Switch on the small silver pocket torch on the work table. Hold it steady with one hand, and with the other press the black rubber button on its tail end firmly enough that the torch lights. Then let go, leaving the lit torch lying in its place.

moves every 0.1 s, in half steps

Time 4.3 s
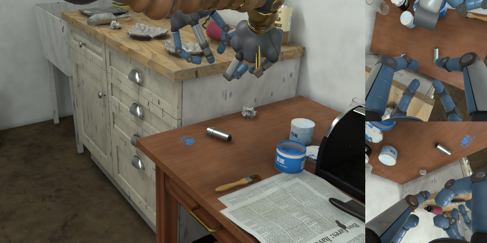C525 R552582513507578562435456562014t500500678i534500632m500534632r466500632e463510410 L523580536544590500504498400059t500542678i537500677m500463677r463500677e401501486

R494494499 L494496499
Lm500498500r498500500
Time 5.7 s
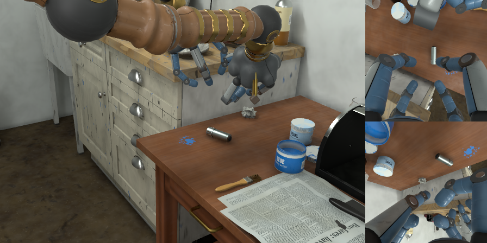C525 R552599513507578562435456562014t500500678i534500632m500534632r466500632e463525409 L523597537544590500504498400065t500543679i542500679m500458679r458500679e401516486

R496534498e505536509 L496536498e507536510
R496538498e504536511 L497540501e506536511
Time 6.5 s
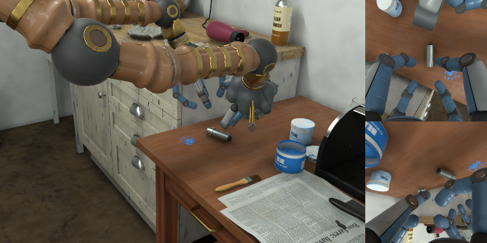C525 R552618513507578562435456562014t500500678i534500632m500534632r466500632e463543409 L523615536544590500504498400065t500543679i542500679m500458679r458500679e401534486

R498538499e505536509 L497540501e507538510
R498542499e504538511 L497542501e504540511
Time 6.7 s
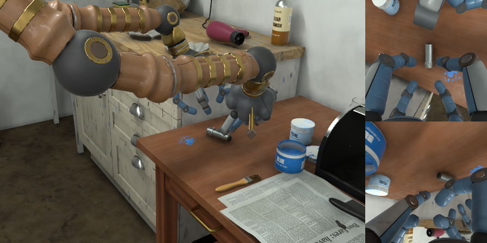C525 R552622513507578562435456562014t500500678i534500632m500534632r466500632e463547409 L523620536544590500504498400065t500543679i542500679m500458679r458500679e401539486

R496538500e505538509 L496538500e505538509
R496530500e505536504 L496530500e507536505
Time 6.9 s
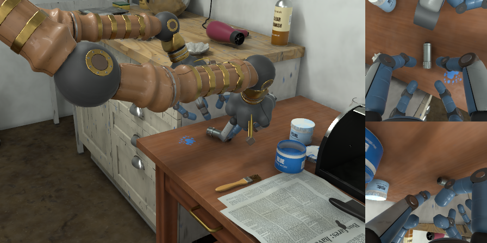C525 R552627513507578562435456562014t500500678i534500632m500534632r466500632e463552409 L523624537544590500504498400065t500543679i542500679m500458679r458500679e401544486

R497518501e507526505 L496518498e507526505
L497508501
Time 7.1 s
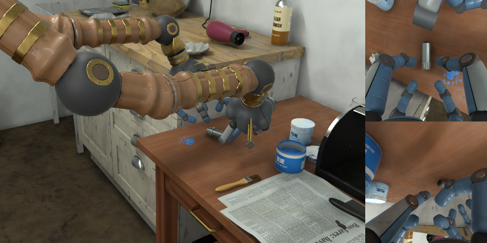C525 R552629513507578562435456563014t500500678i534500632m500534632r466500632e463556409 L523626536544590500504498400065t500543679i542500679m500458679r458500679e401548486

hold
R496498498
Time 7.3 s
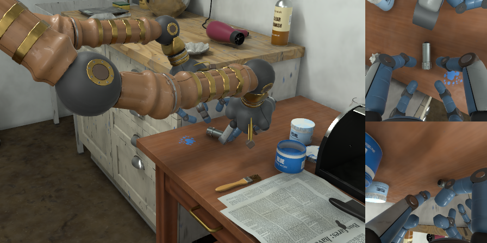C525 R552628513507578562435456562014t500500678i534500632m500534632r466500632e463556409 L523626537544590500504498400065t500543679i542500679m500458679r458500679e401548486

hold
hold
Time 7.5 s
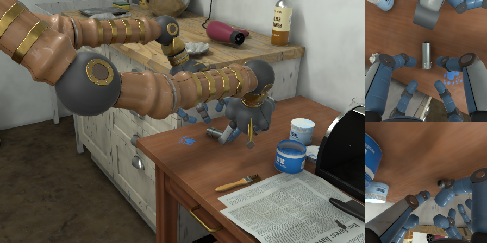C525 R552628513507578562435456562014t500500678i534500632m500534632r466500632e463556409 L523626537544590500504498400065t500543679i542500679m500458679r458500679e401547486

R493512510 L498510504t500499500i499500500m500501500r501500500
R491526520 L500524509t500493500i493500500m500507500r507500500
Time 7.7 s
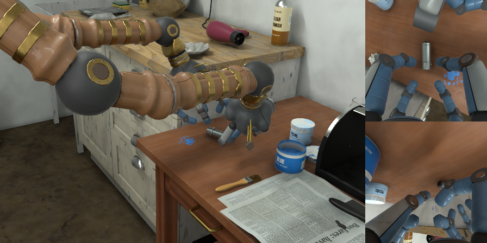C525 R551631515506578562435456562014t500500678i534500632m500534632r466500632e463556410 L523628537544590500504498400064t500542679i542500679m500458679r458500679e401548487

R486538527 L505540513t500488500i488500500m500512500r512500500
R486544531 L509546510500498500500t500488500i488500500m500512500r512500500
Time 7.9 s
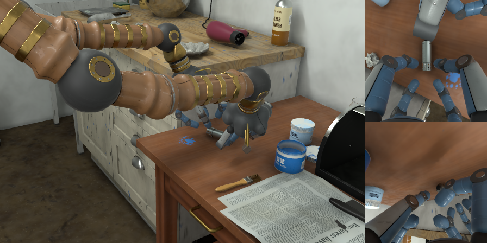C525 R550635518506578562435456562014t500500678i534500632m500534632r466500632e463556413 L524633539543590500505498400049t500534679i535500679m500465679r465500679e402548490

R486540527 L508540506t500488500i488500500m500512500r512500500
R487530518 L506528501t500488500i488500500m500512500r512500500
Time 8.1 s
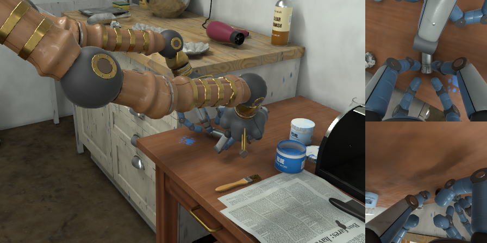C525 R549640521506578562435456562014t500500678i534500632m500534632r466500632e462556417 L526638539543590500505498400036t500527679i528500679m500471679r471500679e403547494

R489520510 L503518499t500498499i497500499m500503499r503500499
R490510507 L501510498t500494497i491500496m500509496r509500496
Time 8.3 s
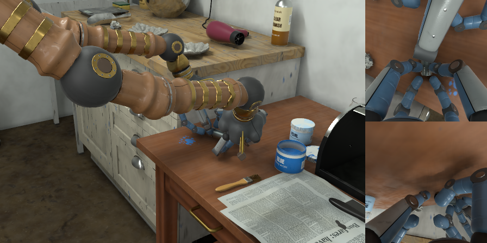C525 R548642522506578562435456562014t500500678i534500632m500534632r466500632e462557419 L526640539543590500505498400029t500524678i524500678m500476679r476500678e404547496

R492502503 Lt500497500i496500500m500504500r504500500
L497500501t500497500i496500499m500504499r504500499
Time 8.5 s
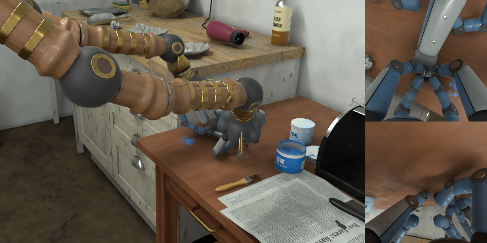C525 R548642522507578562435456562014t500500678i534500632m500534632r466500632e462557419 L526640539544590500505498400023t500522677i522500678m500479677r479500677e404547497

R495498502 Lt500497499i494500498m500504498r505500498
R495498502
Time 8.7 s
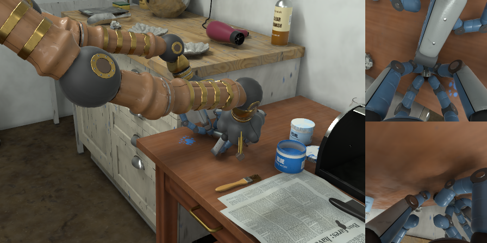C525 R548642522507578562435456562014t500500678i534500632m500534632r466500632e461557420 L526640539544590500505498400021t500521678i522499678m500480677r480500677e404547497

R495498502
R493498501
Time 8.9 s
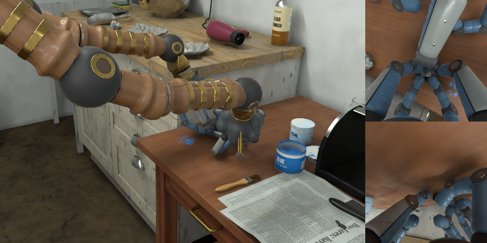C525 R547643523507578562435456562014t500500678i534500632m500534632r466500632e461557420 L526640539544590500505498400020t500521677i521499678m500481676r480499677e404547497

L496504500
R495496502
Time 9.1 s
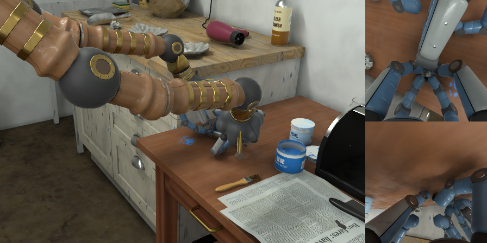C525 R547643523507578562435456562014t500500678i534500632m500534632r466500632e461557419 L526640539544590500505498400020t500521677i521499678m500481676r480499677e404547497

R495496502
R495498502
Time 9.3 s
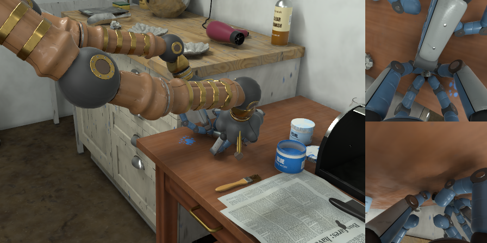C525 R547642523507578562435456562014t500500678i534500632m500534632r466500632e461557419 L527640539544590500505498400020t500521677i521499678m500481676r480499677e404547497

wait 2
R496496500
hold
R496498500
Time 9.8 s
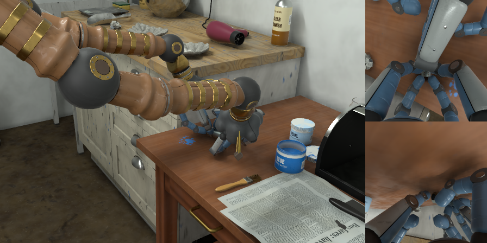C525 R547642523507578562435456562014t500500678i534500632m500534632r466500632e461558419 L527640539544590500505498400020t500521677i521499678m500481676r480499677e404547497

R491498505
R485498509
